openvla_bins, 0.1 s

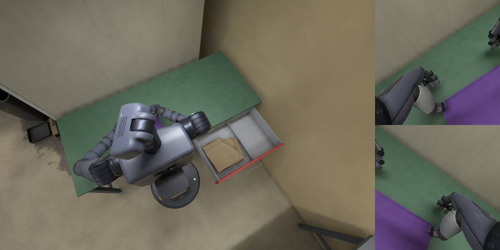R -282 -96 1443, -14 40 90, -52 -81 28, 50, tips 15 15 125, 21 79 126, 4 79 125, -13 79 122, -28 82 109. L -485 2 1393, 13 27 95, 40 87 -30, 50, tips 15 -14 124, 21 -79 125, 4 -79 125, -13 -80 122, -28 -82 109. Base. Camera 2183, 1 -38 -92

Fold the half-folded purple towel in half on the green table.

128 127 126 129 127 128 133 128 128 128 128 128 128 128 128 128 128 128 128 128 128 128 128 128 126 130 127 129 132 128 128 128 128 128 128 128 128 128 128 128 128 128 128 128 128 128 128
